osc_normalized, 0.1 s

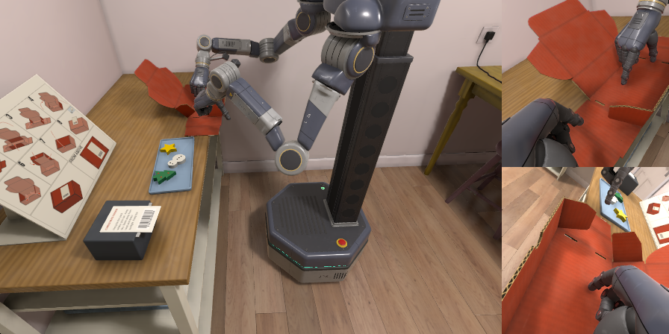R 521 -240 773, 1 1 -100, 19 98 1, 72, tips 15 -13 122, 15 104 124, 6 44 75, -10 40 66, -21 39 60. L 458 12 836, -15 -32 -94, -87 49 -2, 69, tips 16 12 123, 16 -101 125, 6 -43 75, -10 -40 66, -21 -39 60. Base. Camera 344 917 1310, -1 -78 -63, -100 3 -2

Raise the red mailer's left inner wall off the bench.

[0.000, 0.000, 0.000, 0.000, 0.000, 0.000, -0.18, 0.000, 0.000, 0.000, 0.000, 0.000, 0.000, 0.000, 0.000, 0.000, 0.000, 0.000, 0.000, 0.000, 0.000, 0.000, -0.044, 0.050, -0.022, -0.084, 0.054, 0.051, -0.45, 0.000, 0.000, 0.000, 0.000, 0.000, 0.000, 0.000, 0.000, 0.000, 0.000, 0.000, 0.000, 0.000, 0.000, 0.000, 0.000, 0.000, 0.000]
